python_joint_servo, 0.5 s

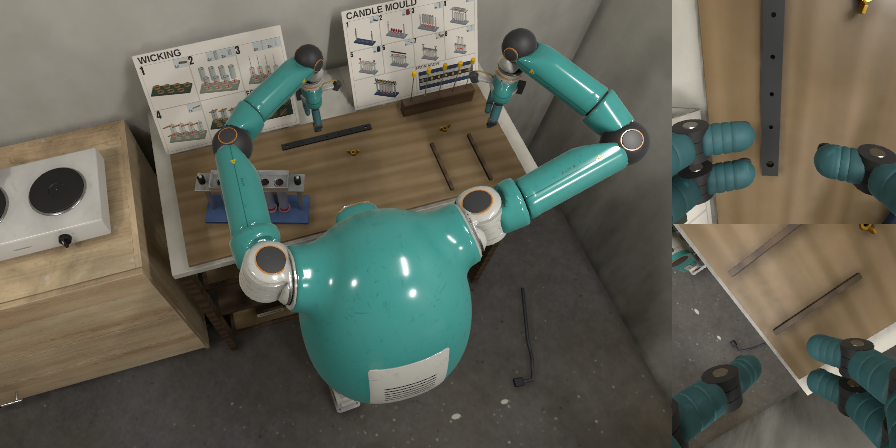R joints 86 111 -52 117 -63 100 -115, 329 -401 1123, 2 1 -100, 85 -52 1, 27, tips 0 -22 146, 12 21 147, -12 21 146. L joints 101 28 -69 64 -91 95 -124, 555 13 986, 1 0 -100, -100 0 -1, 31, tips 0 25 130, 12 -23 131, -12 -23 131. Torso joints 468. Base. Camera -417 200 2193, 46 -11 -88, -27 -96 -2
right.servo_j([1.509, 1.934, -0.906, 2.050, -1.107, 1.747, -2.001])
right.gripper.move(0.027)
right.move_thumb(0.000, -0.022, 0.146)
right.move_index(0.012, 0.021, 0.147)
right.move_middle(-0.012, 0.021, 0.146)
left.servo_j([1.767, 0.486, -1.198, 1.109, -1.584, 1.652, -2.158])
left.gripper.move(0.031)
left.move_thumb(0.000, 0.025, 0.130)
left.move_index(0.012, -0.023, 0.131)
left.move_middle(-0.012, -0.023, 0.131)
torso.move(0.468)
base.move(0.000, 0.000, 0.000)

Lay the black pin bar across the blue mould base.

right.servo_j([1.509, 1.935, -0.907, 2.050, -1.106, 1.746, -2.002])
right.move_index(0.012, 0.022, 0.147)
left.servo_j([1.734, 0.307, -1.248, 0.867, -1.635, 1.554, -2.239])
left.gripper.move(0.030)
left.move_thumb(0.000, 0.024, 0.129)
left.move_index(0.012, -0.023, 0.130)
left.move_middle(-0.012, -0.024, 0.131)
